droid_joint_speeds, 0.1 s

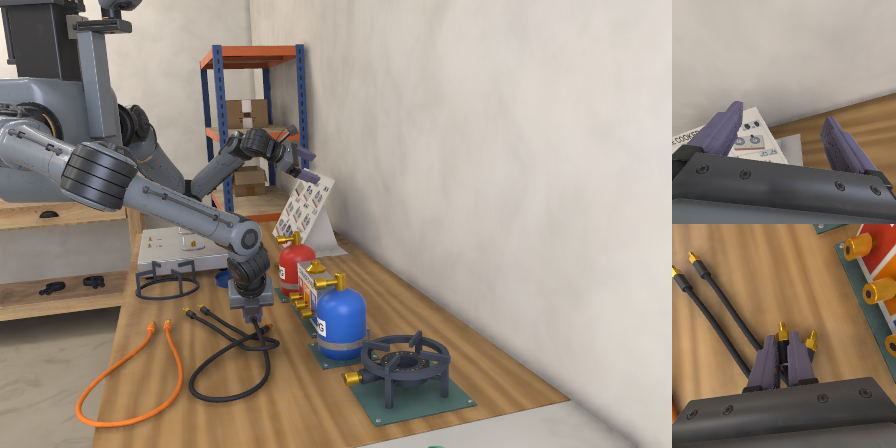R joints 80 36 -113 90 -37 23 -139, 460 -74 866, -17 60 -78, 96 28 0, 15. L joints 8 41 10 128 -37 -86 -143, 529 465 1143, 72 54 -43, 22 -77 -60, 94. Torso joints 458. Base. Camera 806 -1256 1344, -12 97 -21, 99 11 -3

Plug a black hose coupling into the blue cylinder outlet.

[0.00, 0.51, 0.21, 0.52, 0.15, -0.41, 0.43, 1.00, 0.00, 0.00, 0.00, 0.00, 0.00, 0.00, 0.00, 0.00, 0.000, 0.000, 0.000, 0.00]
